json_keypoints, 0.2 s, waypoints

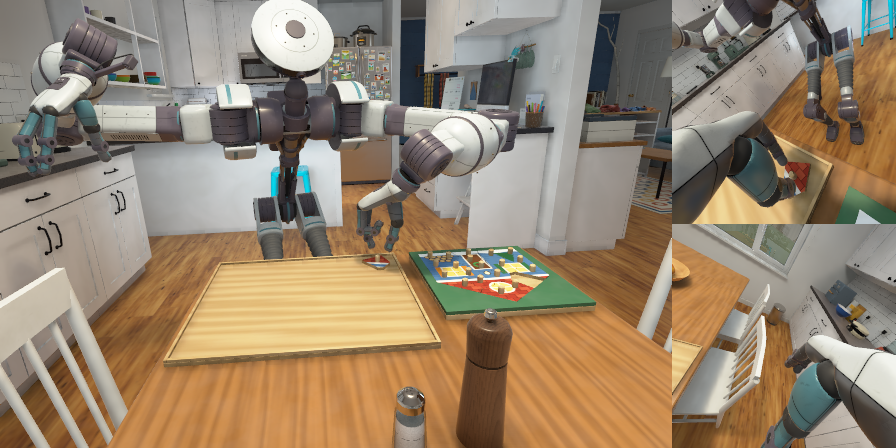R 520 -538 312, 0 0 -100, 82 -57 0, 119, tips 21 -14 152, 30 130 154, 6 130 155. L 602 91 67, 0 0 -100, 72 69 0, 12, tips 22 -35 153, 23 -81 155, 9 -54 93. Base. Camera 1424 -269 407, -91 28 -31, 30 95 -4
{"right": {"points": [519.6, -538.0, 431.7, 462.6, -498.1, 311.8, 576.9, -577.1, 311.6], "thumb": [21.3, -13.6, 151.9], "index": [29.9, 129.6, 153.6], "middle": [5.8, 130.3, 154.5]}, "left": {"points": [602.9, 90.4, 186.8, 613.9, 101.9, 66.8, 591.1, 79.9, 66.7], "thumb": [21.8, -35.3, 153.4], "index": [23.1, -80.5, 155.0], "middle": [8.5, -54.3, 92.7]}, "base": [0.0, 0.0, 0.000]}

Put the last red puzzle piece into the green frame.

{"right": {"points": [519.1, -537.6, 432.2, 462.2, -497.6, 312.3, 576.5, -576.6, 312.1], "thumb": [21.2, -13.5, 151.9], "index": [30.0, 129.5, 153.6]}, "left": {"points": [601.7, 86.4, 180.7, 612.1, 98.1, 60.7, 588.7, 76.8, 60.8], "thumb": [21.8, -35.5, 153.4], "index": [23.5, -80.7, 154.6], "middle": [8.4, -54.5, 92.4]}, "base": [0.1, 0.1, 0.000]}
